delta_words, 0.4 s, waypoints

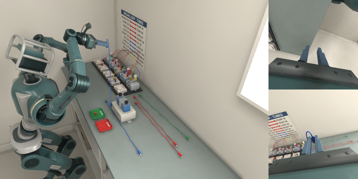R -160 469 1187, 84 36 41, 44 -1 -90, 13. L -483 798 1488, -23 91 33, -83 0 -55, 28. Base. Camera 973, 1 55 83, 100 -2 0

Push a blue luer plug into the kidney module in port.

R right 0 close 13 B508564473
